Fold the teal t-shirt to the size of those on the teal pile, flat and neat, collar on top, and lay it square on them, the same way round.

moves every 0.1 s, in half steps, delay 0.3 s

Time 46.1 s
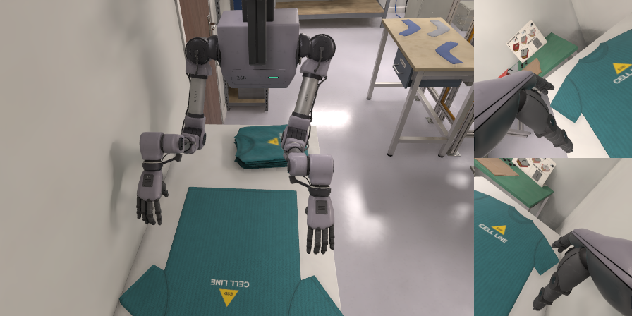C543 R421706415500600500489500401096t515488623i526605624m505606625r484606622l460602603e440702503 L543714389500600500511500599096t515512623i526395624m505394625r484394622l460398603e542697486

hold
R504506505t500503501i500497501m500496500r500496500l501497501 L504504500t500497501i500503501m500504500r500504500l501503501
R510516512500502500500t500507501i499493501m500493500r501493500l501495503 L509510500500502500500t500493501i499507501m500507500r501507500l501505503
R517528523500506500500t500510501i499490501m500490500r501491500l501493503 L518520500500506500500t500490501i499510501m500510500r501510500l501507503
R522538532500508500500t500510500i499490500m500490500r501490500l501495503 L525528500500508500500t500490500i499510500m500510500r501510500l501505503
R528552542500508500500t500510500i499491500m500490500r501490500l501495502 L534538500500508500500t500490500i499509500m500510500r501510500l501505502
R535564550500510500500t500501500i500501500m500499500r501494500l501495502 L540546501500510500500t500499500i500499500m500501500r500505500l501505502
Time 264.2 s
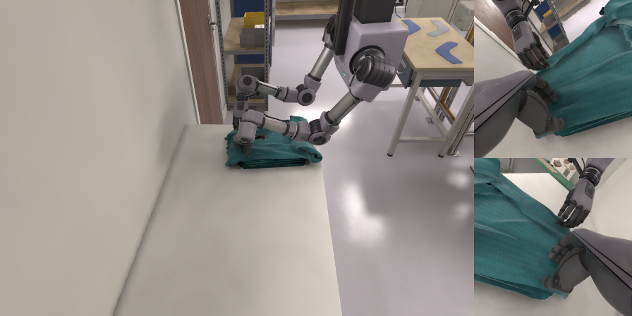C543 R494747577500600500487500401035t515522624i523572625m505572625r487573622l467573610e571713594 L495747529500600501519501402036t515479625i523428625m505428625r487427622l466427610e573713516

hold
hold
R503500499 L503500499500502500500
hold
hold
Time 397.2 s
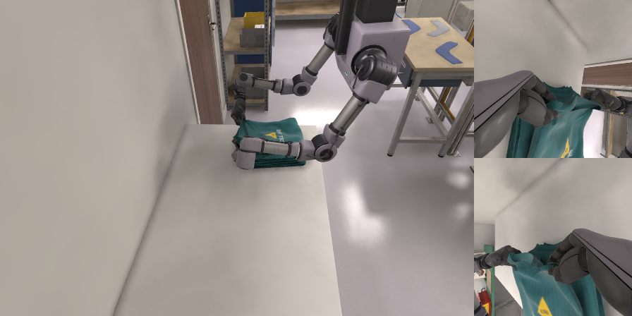C543 R492736576543511410437575479000t511543622i521554625m505558627r489551622l471552610e570713618 L493736528538511592564425483000t510460623i521448625m505444626r489449622l471448610e573713490

R496502503t500493500i500504500m500502500l499504499 L496502498t500506501i500496501m500497500r500498499l499497500
R493500501t499499500 L495500497499500502500
R487500502501502503500i500499500 L488500496m500501500
R482502504t500501500 L483502493499500502500t500499500
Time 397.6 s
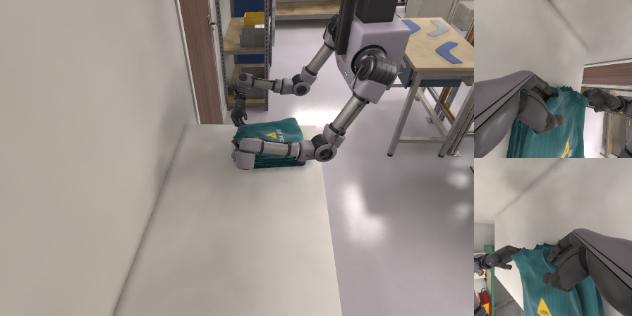C543 R491737576543511410437575479028t516525624i522568625m505568625r487567622l468565610e569713619 L493737528538511592564425482028t515475624i522431625m505432625r487432622l468433609e573713490

R476502507500500504500 L477502492498500504500
R468500508 L471500491500500504500
R466500509500500504500 L464498490500500504500
R465500511501500507500 L465500486499500506500
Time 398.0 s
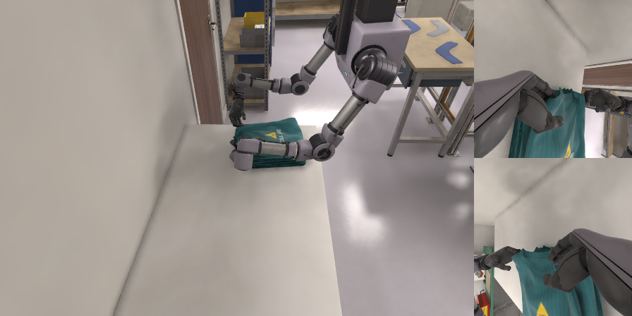C543 R488737577542512410436574479027t515526624i522568625m505567625r487568622l467568609e567712619 L490737527538512592565426483027t515474625i522432626m505432625r487432622l467432610e571712490

R466498514500500509500 L465498484500500509500
R464496517499498511500 L465496481502502510500
R464492522496496512500 L464492479502504513500
R462488525495496513500 L464488474503504515500
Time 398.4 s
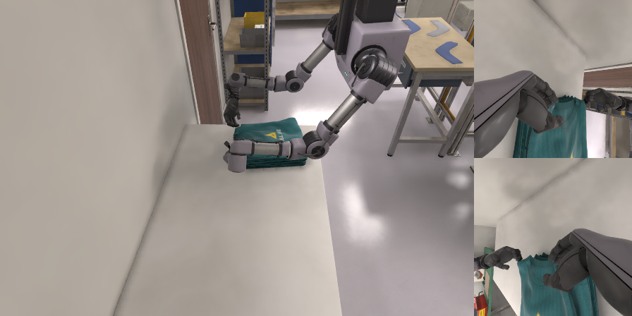C543 R481737579542513410433571479027t515526624i522568625m505567625r487568622l467568609e561708619 L483737524538514592568429483027t515474625i522432626m505433625r487432622l467432610e564708489

R468486526496496516500 L469486472503504515500
R474486523496494516500 L476486472503506515500
R482486522496494516500 L483486477503506515500
R483482523496494516500 L485484476502506517500
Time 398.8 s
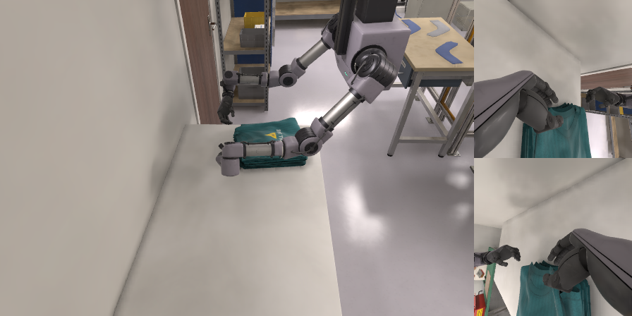C543 R473735584544515411427564475027t515526624i522568625m505567625r487568622l467568609e552701622 L475735520539515591574436479027t515474625i522432626m505433625r487432622l467432610e556701486

R486480522496492516500 L489480478502508517500
R489480521496492516500 L491480479503508515500
R490478519496492516500 L491476479503508515500
R492478519499492515500 L495478479503508515500
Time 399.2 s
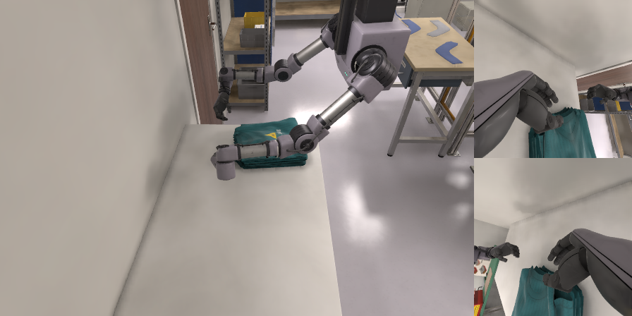C543 R469732589546517413421554469027t515526624i522568625m505567625r487568622l467568609e547694625 L471732514541518589580446474027t515474625i522432626m505433625r487432622l467432610e550694483

R495478518497492514500 L496478482503508515500
R497478519497494514500 L495478484501506514500
R498486512498496508500 L497486489502504510500
hold
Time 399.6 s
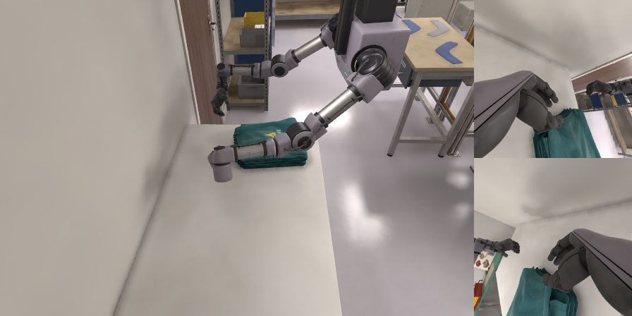C543 R467727593549521415418543463027t515526624i522568625m505567625r487568622l467568609e542689628 L470727510544521587584457468027t515474625i522432626m505433625r487432622l467432610e547689480

hold
hold
R500500500 B499500500
B491500500
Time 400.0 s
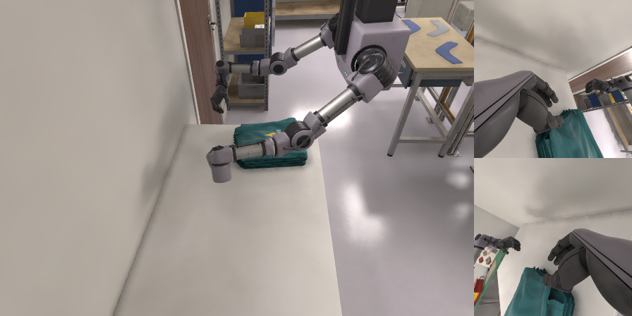C543 R467725595550522416417538460027t515526624i522568625m505567625r487568622l467568609e541687629 L469725508545523586586462465027t515474625i522432626m505433625r487432622l467432610e545687478

B476500500
R506504501500500500500 B460500500
R509506500 B450501500
B448501500
B453500501
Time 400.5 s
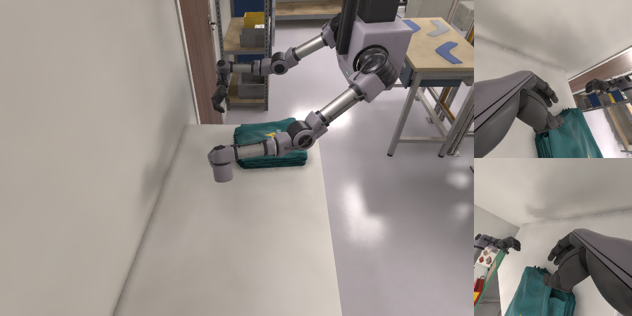C543 R470724595550522416417538460027t515526624i522568625m505567625r487568622l467568609e545686629 L472724508545523586586462465027t515474625i522432626m505433625r487432622l467432610e549686479

R496496500 B464500501
B481500500
hold
hold
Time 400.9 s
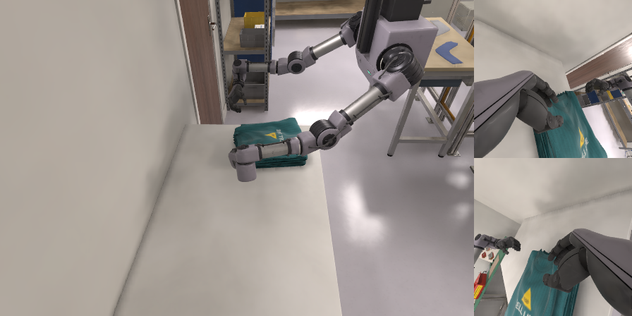C543 R493725595550522416417538460027t515526624i522568625m505567625r487568622l467568609e566686629 L495725508545523586586462465027t515474625i522432626m505433625r487432622l467432610e571687479

hold
hold
hold
hold
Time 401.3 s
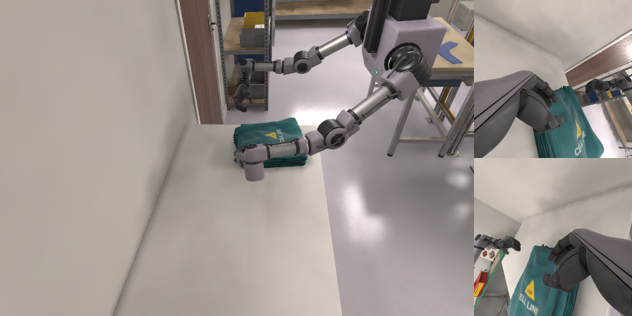C543 R497724595550522416417538460027t515526624i522568625m505567625r487568622l467568609e571687630 L500725508545523586586462465027t515474625i522432626m505433625r487432622l467432610e576687479

hold
R504498500502496505500 L504498502497504505500
R507496499503492511500 L508496502494508511500
R509496500507490513500 L510496503493510512500
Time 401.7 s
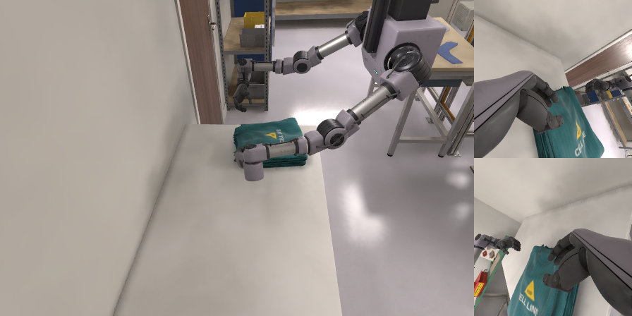C543 R497725595550522416417538460027t515526624i522568625m505567625r487568622l467568609e571686630 L500725508545523586586462465027t515474625i522432626m505433625r487432622l467432610e575687479

R510494498506490514500 L510494503495510513500
R510494498506490514500 L510494503494512515500
R510496498506488514500 L510496503493512514500
R510494498507488517500 L510494503492512516500
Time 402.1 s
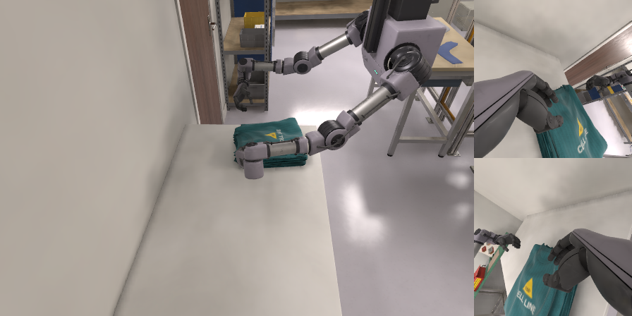C543 R499724596552528419416534457027t515526624i522568625m505567625r487568622l467568609e572688629 L501724509548528583586466462027t515474625i522432626m505433625r487432622l467432610e576688479

R512492499507488517500 L512492504492512516500
R514494499507486517500 L513494505493514517500
R514494499509484518500 L513494505492514519500
R514492499508484520500 L513492505490516519500
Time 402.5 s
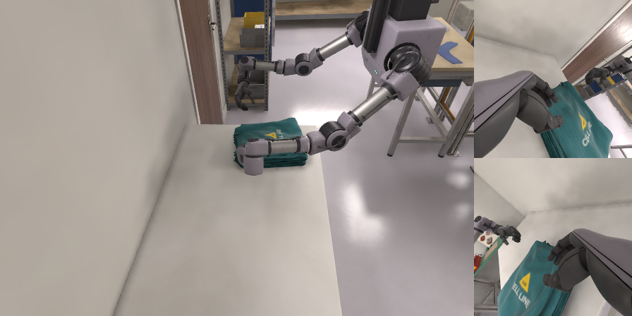C543 R501723595555538425416526452027t515526624i522568625m505567625r487568622l467568609e574690629 L503724509551538577586474457027t515474625i522432626m505433625r487432622l467432610e578690480

R514492499508484523500 L515492506489516521500
R516492499508484523500 L517492507491518522500
R519490499508482523500 L518490505491518522500
R519490499510482523500 L518490505488518523500
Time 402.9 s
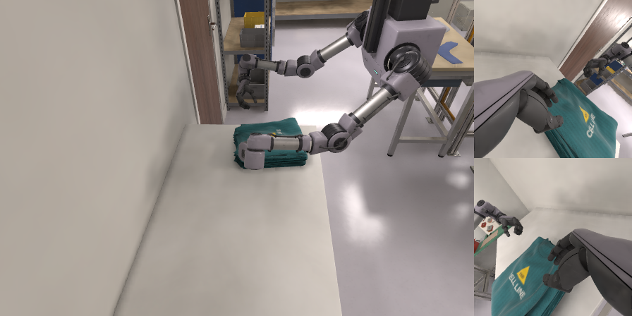C543 R504722595556550434419518444027t515526624i522568625m505567625r487568622l467568609e576693628 L506722509552550569584482449027t515474625i522432626m505433625r487432622l467432610e580693481

R519492499512480524500 L518492505487518525500
R520492497511480526500 L520492506489520526500
R520492497509480525500 L520492506490520524500
R522492498509480525500 L520490509490520524500
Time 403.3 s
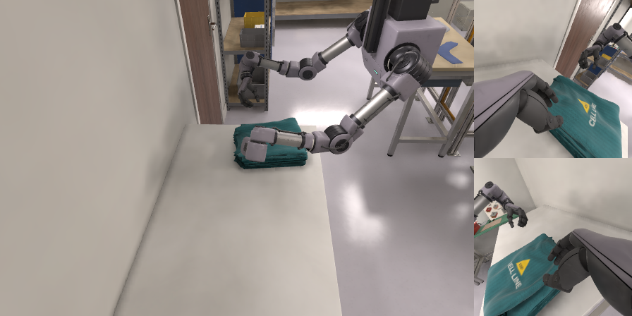C543 R507721596554564445424508435027t515526624i522568625m505567625r487568622l467568609e579696628 L510721510551564557579492439027t515474625i522432626m505433625r487432622l467432610e583697482

R522490498511480526500 L520490509487520525500
R522490498511480526500 L521490507487520525500
R520492497512480524500 L522492505487520525500
R520494497510482523500 L520494506490520524500
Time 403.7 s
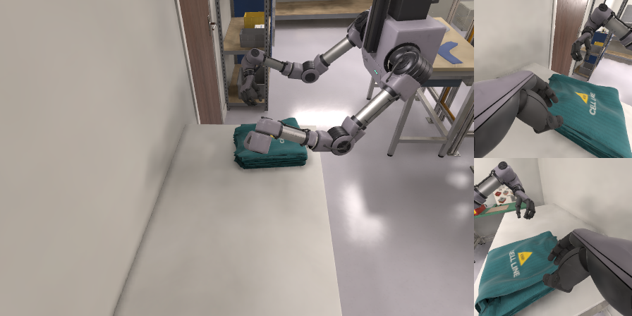C543 R512720596547578459434500425027t515526624i522568625m505567625r487568622l467568609e582700626 L514720511544578544570500429027t515474625i522432626m505433625r487432622l467432610e586700484

R520492497510482523500 L520494506490518524500
R521492500508482523500 L518494505489516521500
R519494499508484520500 L518492505490516519500
R516494499508484520500 L517494507490516519500
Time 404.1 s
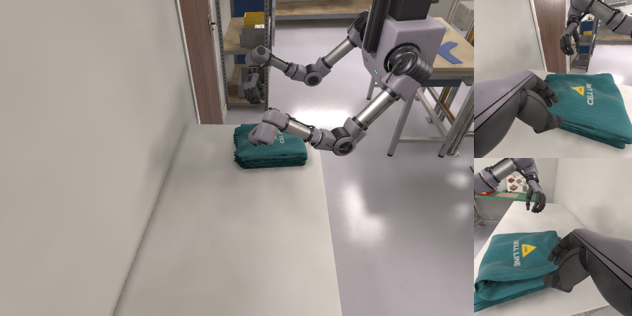C543 R516718596536589472446495416027t515526624i522568625m505567625r487568622l467568609e585703624 L518718512534589531559505419027t515474625i522432626m505433625r487432622l467432610e589703487

R517494498508484520500 L516494504491516518500
R516494499509486518500 L516496504492514516500
R514496499508488515500 L514496503492514516500
R514496499508488515500 L513496505492514516500
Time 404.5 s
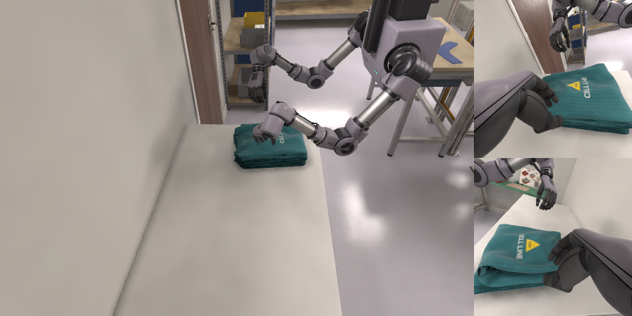C543 R519717596523595481457493410027t515526624i522568625m505567625r487568622l467568609e589706622 L521717512522596520548507412027t515474625i522432626m505433625r487432622l467432610e592706490

R514496499508488515500 L512496504493512514500
R512498499506488514500 L512496502495510513500
R512496499504490514500 L512496502495510513500
R512496499504490514500 L512498504493510512500
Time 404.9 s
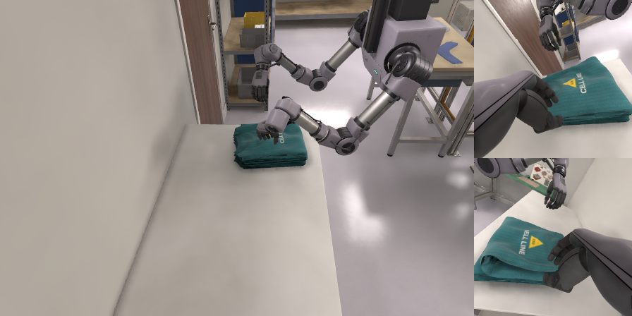C543 R522716596512599489467493406027t515526624i522568625m505567625r487568622l467568609e592708619 L524716513511599512537507407027t515474625i522432626m505433625r487432622l467432610e595709493

R511498501505490512500 L510500503493510512500
R506500501503494506500
R501500498
L500498500500500500500
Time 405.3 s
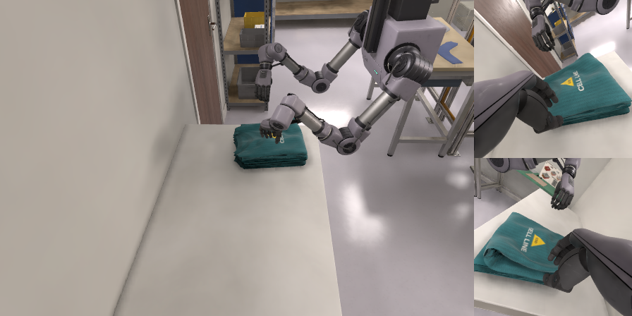C543 R524715596502600493476494403027t515526624i522568625m505567625r487568622l467568609e594710617 L526716513502600507529506405027t515474625i522432626m505433625r487432622l467432610e597710496

hold
hold
hold
hold
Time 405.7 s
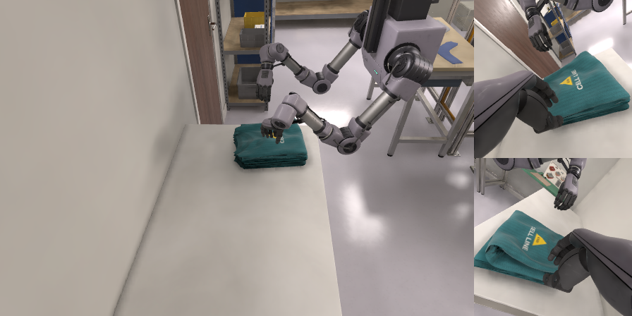C543 R525715596499600495478495403027t515526624i522568625m505567625r487568622l467568609e595711617 L527716513499600505527506404027t515474625i522432626m505433625r487432622l467432610e598711497

hold
R498498499
hold
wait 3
Lt515493500i501488501m500495502r500499500
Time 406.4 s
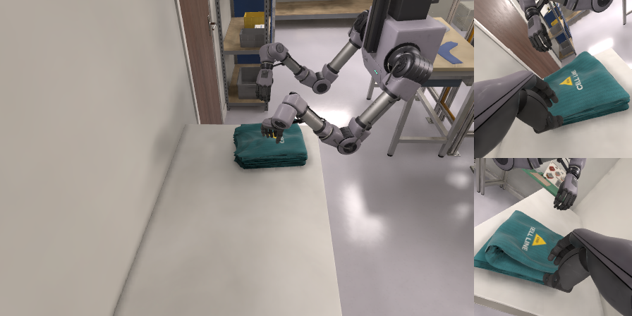C543 R525715596499600495478495403027t515526624i522568625m505567625r487568622l467568609e595711616 L527716513499600505527506404027t515474625i522432626m505433625r487432622l467432610e598711497

Lt539476492i504461496m500478504r499488502l499496500
Lt548457476i506444486m500445498r496459499l497484499
Lt533445462i506446475m500433484r495444490l492461488
Lt499445458i503470481m500449479r494442474l490456479
Lt488466474i502486489m500475484l493468480
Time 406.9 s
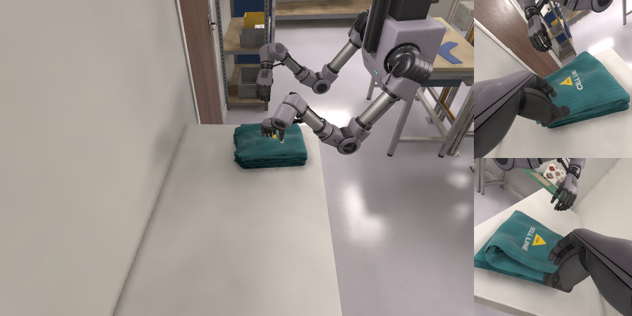C543 R525715596499600495478495403027t515526624i522568625m505567625r487568622l467568609e595711616 L527716513499600505527506404034t546459621i525404625m505416629r487423623l467429610e598711497

Lt489486490i501492492m500490491
Lt494496498m500492492r500496495l499496495
Li500500499l499498497
Rt515507500i501511501m500505502r500501500 Lt497498499i500501500r500499499
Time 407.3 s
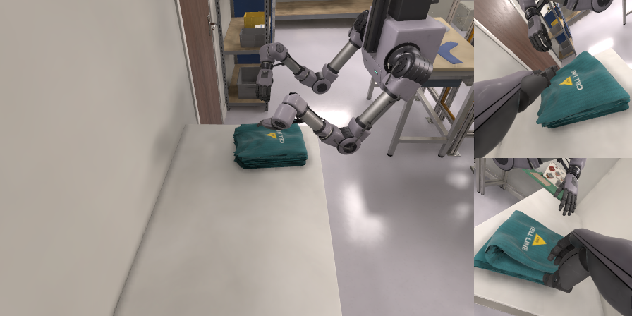C543 R525715596499600495478495403027t515526624i522568625m505567625r487568622l467568609e595711616 L527716513499600505527506404027t560399576i530361602m505353609r480358600l456381589e598711497

Rt538524493i503536498m500522505r499512502l499505500 Li500496495
Rt548542478i506558485m500555498r496541499l496521498
Rt533555462i506555475m500567484r495556489l492537490 Lt501500500
Rt501555458i504533479m500555475r494558474l491541480
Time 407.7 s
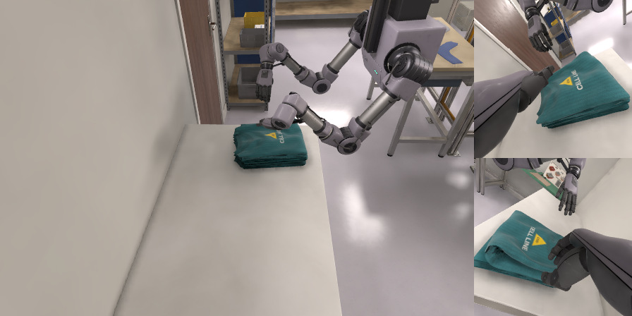C543 R525715596499600495478495403029t525530624i523575626m505571627r487569622l467569609e595711616 L527716513499600505527506404027t556396575i530362603m505347602r480355597l456380588e598711497

Rt485537472m500528480l494528482 Lt501500500i500501500
Rt486516489i501508493m500512489l497515488 Lt499500500
Rt495504498i501505495m500505494r500504495l498507493 Lt499500500i500497496
R502502501t499501499 L500502500t499500500
